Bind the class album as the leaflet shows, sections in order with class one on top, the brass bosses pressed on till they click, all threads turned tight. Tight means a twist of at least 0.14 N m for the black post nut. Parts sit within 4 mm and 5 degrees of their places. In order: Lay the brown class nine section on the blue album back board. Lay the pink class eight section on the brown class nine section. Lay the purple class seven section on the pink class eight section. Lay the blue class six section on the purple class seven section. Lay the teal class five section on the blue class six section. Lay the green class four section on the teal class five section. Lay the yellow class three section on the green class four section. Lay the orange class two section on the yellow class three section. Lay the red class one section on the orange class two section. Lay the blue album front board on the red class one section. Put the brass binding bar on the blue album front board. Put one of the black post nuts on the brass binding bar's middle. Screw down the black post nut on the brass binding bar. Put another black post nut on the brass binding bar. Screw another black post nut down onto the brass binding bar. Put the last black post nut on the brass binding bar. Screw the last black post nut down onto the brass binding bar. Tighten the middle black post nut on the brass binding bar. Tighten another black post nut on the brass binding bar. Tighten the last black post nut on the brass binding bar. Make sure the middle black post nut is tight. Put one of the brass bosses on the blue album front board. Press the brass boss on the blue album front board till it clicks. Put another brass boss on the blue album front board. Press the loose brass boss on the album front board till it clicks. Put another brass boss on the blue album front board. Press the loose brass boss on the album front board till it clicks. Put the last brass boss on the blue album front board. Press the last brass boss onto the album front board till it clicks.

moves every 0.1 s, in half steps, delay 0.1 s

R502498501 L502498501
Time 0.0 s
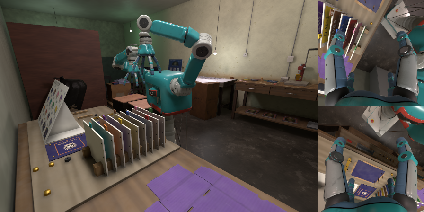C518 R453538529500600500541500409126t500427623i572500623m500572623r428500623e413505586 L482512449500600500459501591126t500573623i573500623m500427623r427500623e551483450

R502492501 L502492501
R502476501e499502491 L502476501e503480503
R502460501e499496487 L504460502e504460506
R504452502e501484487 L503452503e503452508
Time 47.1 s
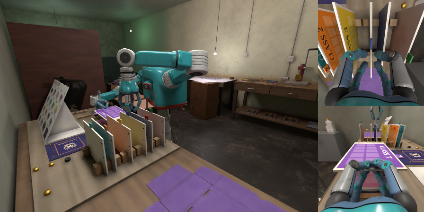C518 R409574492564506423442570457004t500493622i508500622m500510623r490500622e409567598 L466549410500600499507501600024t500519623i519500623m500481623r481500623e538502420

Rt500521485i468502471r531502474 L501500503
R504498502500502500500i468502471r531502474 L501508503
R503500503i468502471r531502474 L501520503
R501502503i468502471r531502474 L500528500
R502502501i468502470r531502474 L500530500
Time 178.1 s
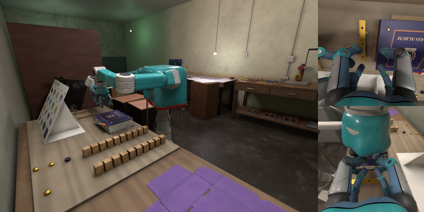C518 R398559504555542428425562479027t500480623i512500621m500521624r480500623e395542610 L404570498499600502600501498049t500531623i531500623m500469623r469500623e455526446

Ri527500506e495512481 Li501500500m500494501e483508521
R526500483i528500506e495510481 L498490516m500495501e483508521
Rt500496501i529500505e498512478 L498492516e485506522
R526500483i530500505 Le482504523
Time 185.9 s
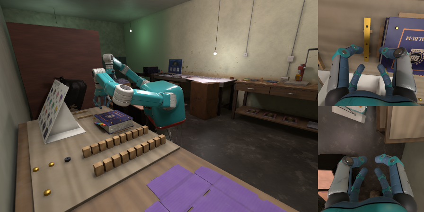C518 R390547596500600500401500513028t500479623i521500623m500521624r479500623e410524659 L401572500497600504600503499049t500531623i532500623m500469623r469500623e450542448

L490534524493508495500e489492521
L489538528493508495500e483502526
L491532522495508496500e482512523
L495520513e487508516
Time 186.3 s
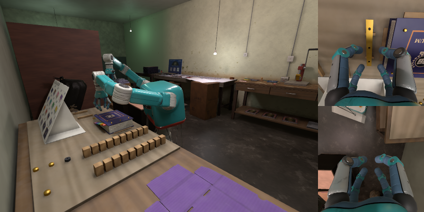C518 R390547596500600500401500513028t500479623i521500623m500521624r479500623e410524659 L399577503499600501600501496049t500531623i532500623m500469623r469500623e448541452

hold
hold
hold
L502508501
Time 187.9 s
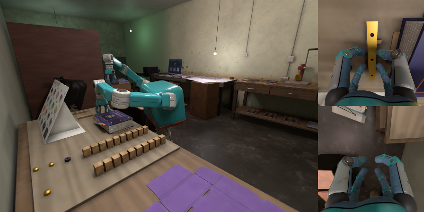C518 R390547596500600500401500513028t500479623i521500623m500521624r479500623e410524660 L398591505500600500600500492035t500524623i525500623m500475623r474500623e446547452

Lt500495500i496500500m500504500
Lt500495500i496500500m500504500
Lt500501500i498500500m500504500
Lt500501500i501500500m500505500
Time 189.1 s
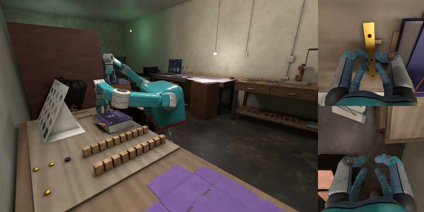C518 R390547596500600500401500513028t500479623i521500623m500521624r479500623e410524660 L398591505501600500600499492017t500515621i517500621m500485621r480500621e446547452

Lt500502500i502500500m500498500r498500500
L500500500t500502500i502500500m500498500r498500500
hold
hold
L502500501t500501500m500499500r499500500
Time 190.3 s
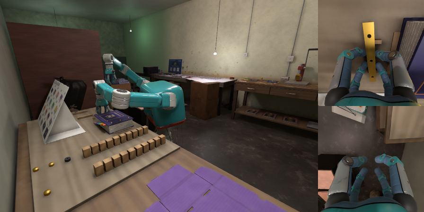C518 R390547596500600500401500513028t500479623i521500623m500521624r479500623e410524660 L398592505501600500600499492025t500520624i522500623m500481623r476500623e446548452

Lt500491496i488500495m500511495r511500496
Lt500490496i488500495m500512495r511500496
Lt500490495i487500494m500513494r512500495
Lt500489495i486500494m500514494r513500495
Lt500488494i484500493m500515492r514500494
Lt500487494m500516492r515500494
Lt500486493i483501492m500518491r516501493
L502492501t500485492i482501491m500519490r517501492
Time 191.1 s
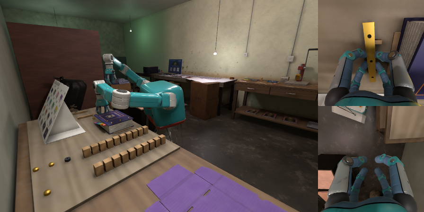C518 R390547596500600500401500513028t500479623i521500623m500521624r479500623e410524659 L398592505500600500600500492021t500518622i519500622m500483622r479500622e446548452

L502486501i480501490m500520489r518501492
L502478501t500484491m500520488r518501491
L502472501
L502458501
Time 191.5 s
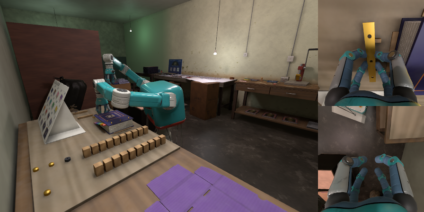C518 R390547596500600500401500513028t500479623i521500623m500521624r479500623e410524659 L398590505500600500600500492020t500518622i519500622m500484622r480500622e446547453

L503442499
L514428486t500482490i478501488m500523486r520501490
L529424471t500480488i475501485m500526483r523501487e532442481
L546444450t500479487i473501484m500527482r525501486e549450455
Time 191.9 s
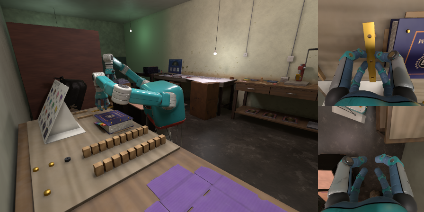C518 R390547596500600500401500513028t500479623i521500623m500521624r479500623e410524659 L400577503500600500600500492020t500517622i518500622m500484622r480500622e447541453

L562468432t500478486i473501483m500528480r525501485
L568488422498498499500i473501484m500528481r525501486
L568496424i473501484r525501486
L570496425i473501484r525501486
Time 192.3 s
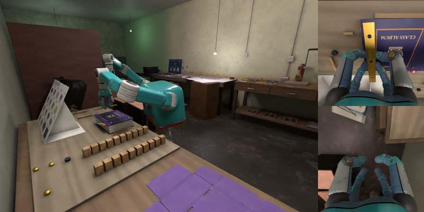C518 R390547596500600500401500513028t500479623i521500623m500521624r479500623e410524660 L412572489500600499600500493020t500517622i518500622m500484622r481500622e459535440

L570496423500500500500i473501484r524501487
L568496424i473501484r524501487
L568496424i473501484r524501487e589502450
L565498429i473501484r524502486e590500459
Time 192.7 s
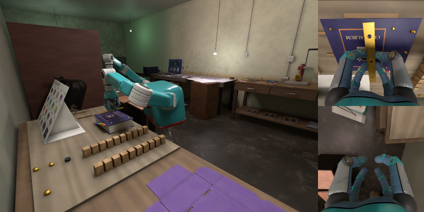C518 R390547596500600500401500513028t500479623i521500623m500521624r479500623e410524660 L427572472500600500600500493020t500517622i518500622m500484622r480500622e476537426

L558500437i473502484m500528480r524502486e582502469
L539510458i473502484r524502486
L521518476i473502484r524502486
L508512490i474502484r524502487
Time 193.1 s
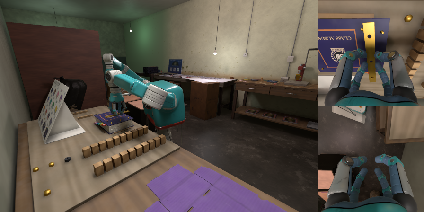C518 R390547596500600500401500513028t500479623i521500623m500521624r479500623e410524659 L437573460500600500600500493020t500517622i518500622m500484621r480500622e493537419

L503502497500498500500i474502484r524502487
Lt500478486i474502485r524502487
Li474502485r524502487
L502498501500502500500i474502484r524502487
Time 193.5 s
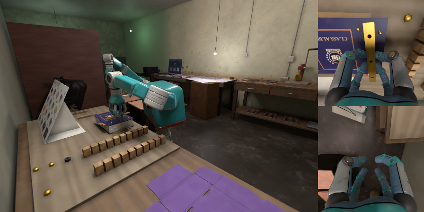C518 R390547596500600500401500513028t500479623i521500623m500521624r479500623e410524659 L438575459500600500600500494020t500517622i518500622m500484621r480500622e495538419

L508502497501506498500i474502484r524502487
L515504491501510498500i474502484r524502487
L515506489501508498500i474502484r524502487
L513506490t500478485i474502484r524502487
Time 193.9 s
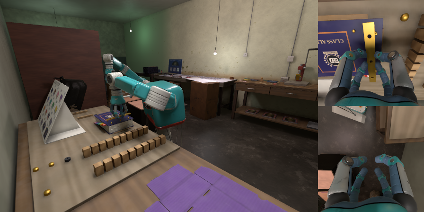C518 R390547596500600500401500513028t500479623i521500623m500521624r479500623e410524659 L439576458501600500599499489020t500517622i518500622m500484621r480500622e496539418

L510506491i474502485r524502487
L507506494i474502485r524502488
L503504499i474502485r523502488
L502504501i474502485m500529480r524502488
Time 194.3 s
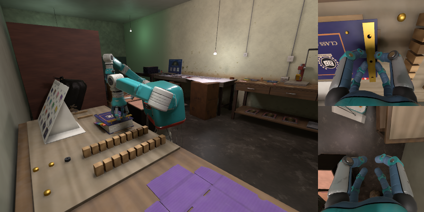C518 R390547596500600500401500513028t500479623i521500623m500521624r479500623e410524659 L441578457502600500599498488019t500517621i518500622m500484621r480500622e499539417

L502504501i474502485r524503487
L502504501i474502485r524503487
L502502501i474503485r524503487
L502502501i474503485r524503487
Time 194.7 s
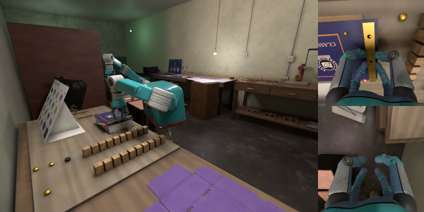C518 R390547596500600500401500513028t500479623i521500623m500521624r479500623e410524659 L441579457502600500599498488019t500517621i518500622m500484621r480500622e499540417

Li474503485r524503487
Li474503485r523503487
Li474503485r523503487
Li474503485m500529479r523503487
Li474503485r523503487
Li474503485r523503487
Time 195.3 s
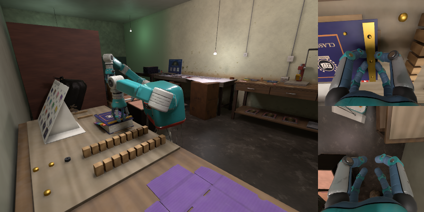C518 R390547596500600500401500513028t500479623i521500623m500521624r479500623e410524659 L441580457502600500599498488019t500517621i518500622m500484621r481500622e499540417

Li474503485r523503487
L503496499i474503485r523503487
Lt500482490i480502490m500523486r518502492
L502496501t500494497i493501497m500509496r506501498
Lt500501500i501500500m500499500r499500500
Lt500502500i502500500m500498500r498500500
L502496501t500502500i502500500m500498500r498500500
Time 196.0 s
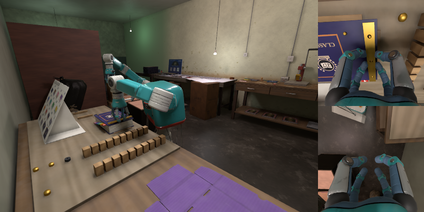C518 R390547596500600500401500513028t500479623i521500623m500521624r479500623e410524659 L441580456502600500599498488024t500519622i520500623m500482622r479500623e499540417

Lt500503500i503500500m500497500r497500500
Lt500503499i503500499m500497499r497500499
hold
Lt500502500i503500500m500496500r499500500
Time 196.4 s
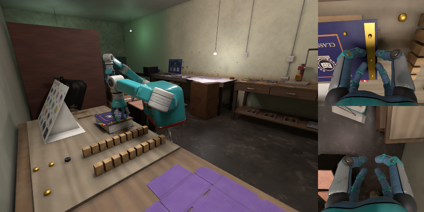C518 R390547596500600500401500513028t500479623i521500623m500521624r479500623e410524659 L441579457502600500599498488031t500523621i524500622m500478622r475500622e499540417

Lt500502501m500496501r499500501
Lt500502501r499500501
Lt500502501m500498501
hold
L502496501
L502492501m500499500
L502486501
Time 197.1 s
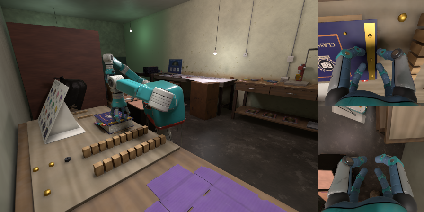C518 R390547596500600500401500513028t500479623i521500623m500521624r479500623e410524659 L441579457502600500599498488038t500526623i526500623m500474623r474500623e499540417

L502482501
L502476501
L501470503t500497500i497500500m500504500r504500500
L494464509500488500500t500497499i496500499m500505499r505500499
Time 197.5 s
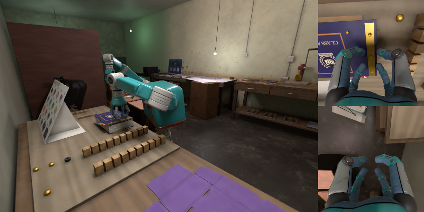C518 R390547596500600500401500513028t500479623i521500623m500521624r479500623e410524659 L441575457502600500599498488038t500526623i526500623m500474623r474500623e499539417

L484462517500472500500t500490496i486500494m500515494r515500494
L464476535500448500500t500499499i498500499m500503499r503500499
L444494553500430500500t500493498i490500496m500510496r511500496e431484526
L434506562500422500500t500503502i505500503m500494503r494500503e424482534
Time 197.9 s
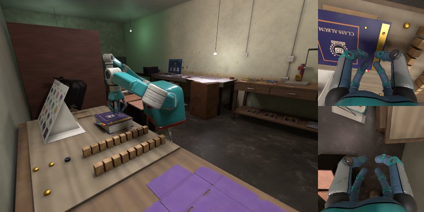C518 R390547596500600500401500513028t500479623i521500623m500521624r479500623e410524659 L435570462501600501599498516023t500520621i518500620m500483620r483500620e493537420

L435506564500420500500t500498500i497500500m500504499r504500499
L436506562499418502500t500504502i506500503m500493503r492500503
L434508562499418502500t500503502
L435508564500420500500i505500502
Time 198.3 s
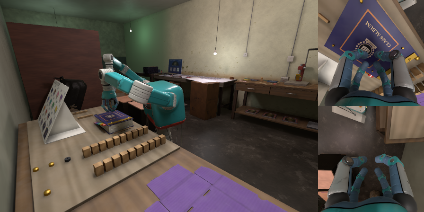C518 R390547596500600500401500513028t500479623i521500623m500521624r479500623e410524659 L421572475501600501572499569025t500520622i518500622m500482621r482500622e476533428

L435506564500420500500
L435506564498418499500
L435506564500418500500e442486567
L435506564499420502500
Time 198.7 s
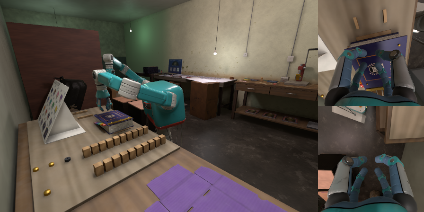C518 R390547596500600500401500513028t500479623i521500623m500521624r479500623e410524659 L406574489501600500521500598031t500522623i522500623m500478623r478500623e461532440

L436506562499420502500
L436506562500420500500
L434508562500420500500
L439508559497424501500
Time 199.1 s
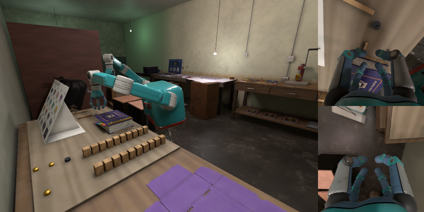C518 R390547596500600500401500513028t500479623i521500623m500521624r479500623e410524659 L392576503501600500462500592031t500522623i522500623m500478623r478500623e450530456

L448512552497434501500
L467520534499452502500
L485528516501472503500
L497518503500488500500
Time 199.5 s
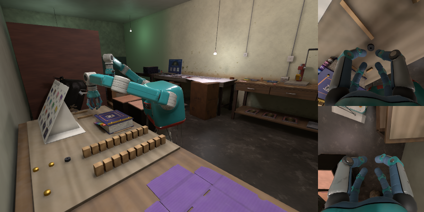C518 R390547596500600500401500513028t500479623i521500623m500521624r479500623e410524659 L382580512500600499427501568031t500522623i522500623m500478623r478500623e443532472

L499504502500496500500
hold
hold
L501508498
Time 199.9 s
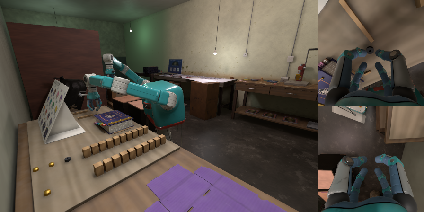C518 R390547596500600500401500513028t500479623i521500623m500521624r479500623e410524659 L382582512500600500424501566031t500522623i522500623m500478623r478500623e442533473

L499522497
L499532497
L501534498
L502530501
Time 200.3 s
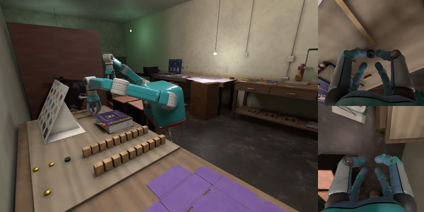C518 R390547596500600500401500513028t500479623i521500623m500521624r479500623e410524659 L381586512500600499425501566031t500522623i522500623m500478623r478500623e441536472

L502524501t500495499i496500500m500503500r504500500
L502518501t500494499m500504500
L502510501t500495500i495500500r505500500
Lt500496500i495500500m500504500r505500500
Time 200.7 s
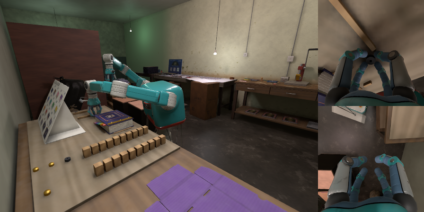C518 R390547596500600500401500513028t500479623i521500623m500521624r479500623e410524659 L381593512500600499425501566024t500517623i519500623m500480623r481500623e441538471

Lt500496500m500504500r505500500
Lt500496500i495500500m500504500r505500500
Lt500501500i494500500m500499500r505500500
Lm500499500r500500499
